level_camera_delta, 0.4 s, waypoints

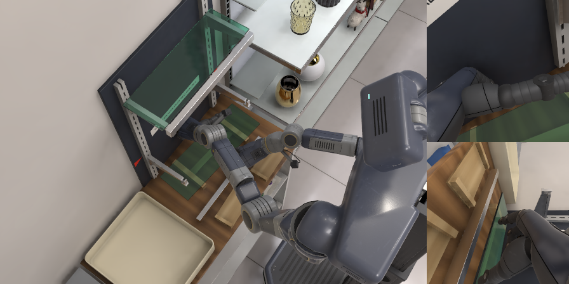R 4 1657 773, -50 75 43, -71 -7 -70, 69, tips 16 -12 123, 21 106 124, 6 37 69, -9 33 65, -19 30 70. L -151 1638 861, 1 99 15, 77 9 -63, 42, tips 118 0 56, 21 -57 125, 4 -57 125, -12 -57 122, -28 -67 110. Base. Camera 2528, -5 89 45, 100 5 0

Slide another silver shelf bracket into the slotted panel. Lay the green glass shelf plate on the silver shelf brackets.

R500508499505496498499t500500500i500500500m500500500r499501499l501502495 L501516507501504499498t504497485i500500500m500500500r500500500l502499499 B500500500
